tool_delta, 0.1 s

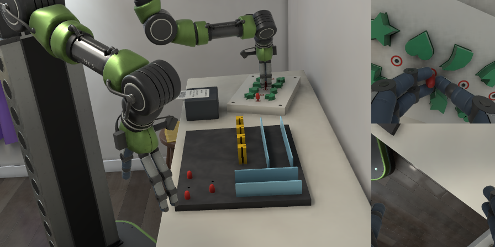R -129 481 756, 0 100 0, 63 0 -78, 126, tips 0 -75 146, 12 74 147, -12 74 147. L 228 600 1563, 1 100 -4, 12 4 99, 1, tips 0 10 145, 12 -10 146, -12 -6 146. Base. Camera 656, -4 42 90, 99 11 0

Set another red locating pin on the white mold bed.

R500500500 L501500506500500500499t500493498i500507497m500504498 B500500500
